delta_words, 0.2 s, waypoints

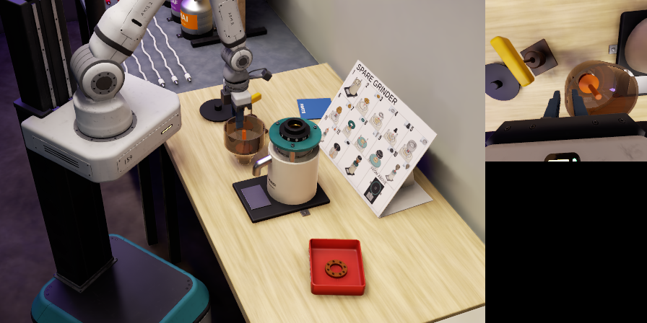R -14 1235 1646, 1 100 0, 35 0 -94, 22. Base. Camera 1343, 0 64 76, 100 0 0

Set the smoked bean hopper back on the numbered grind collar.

R right 0 tipaway 0 close 22 B500500500
